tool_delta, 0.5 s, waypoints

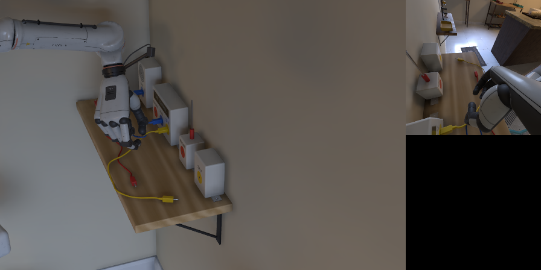R -161 996 1607, 39 92 11, -24 22 -95, 11, tips 24 44 155, 25 90 157, 9 61 105, -14 57 93, -31 55 85. Base. Camera 1050, 1 52 85, 100 -1 0

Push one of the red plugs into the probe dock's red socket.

R499565499460511555499t499500500i500499500m500500500r500500500l501500499 B500500500
